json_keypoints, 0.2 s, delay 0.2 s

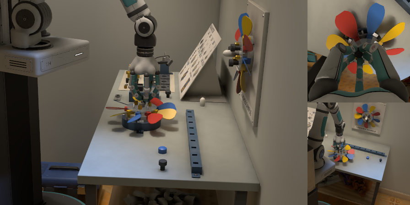R 447 127 98, 0 0 -100, -2 -100 0, 22, tips 0 -19 147, 17 -9 146, 13 13 146, -8 17 146, -19 -3 146. Camera 1183 -1358 614, -40 86 -31, 90 43 3
{"arm": {"points": [447.5, 126.9, 217.6, 447.5, 148.1, 97.6, 446.8, 106.2, 97.5], "thumb": [0.0, -19.5, 146.5], "index": [17.3, -8.9, 146.1], "middle": [13.2, 13.5, 145.5], "ring": [-7.6, 16.8, 145.5], "little": [-18.7, -3.5, 145.7]}}

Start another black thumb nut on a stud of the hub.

{"arm": {"points": [449.3, 123.1, 237.6, 449.0, 157.8, 117.7, 449.0, 89.0, 117.6], "thumb": [0.0, -32.6, 146.6], "index": [30.8, -10.2, 147.1], "middle": [18.9, 25.6, 146.6], "ring": [-17.9, 25.9, 146.5], "little": [-31.5, -10.3, 146.1]}}
